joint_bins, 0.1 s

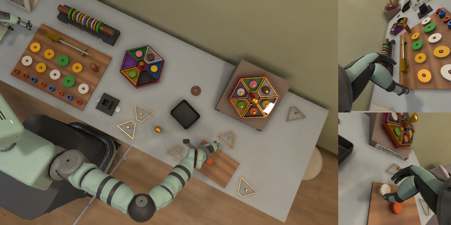R joints 86 116 -107 89 91 -32 54, 427 -677 58, 0 0 -100, 76 -65 0, 41, tips 13 13 105, 20 66 105, 5 66 105. L joints 48 91 -25 103 135 -75 -13, 510 336 148, 0 0 -100, -55 84 0, 68, tips 13 1 104, 20 -79 105, 6 -80 105. Torso joints 152. Base. Camera 304 -505 1279, 15 5 -99, 46 -89 2

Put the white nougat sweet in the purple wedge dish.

125 125 126 127 121 135 132 129 128 128 128 128 128 128 128 128 128 128 128 128 128 128 128 128 215 128 128 128 128 128 128 128 128 128 128 128 128 128
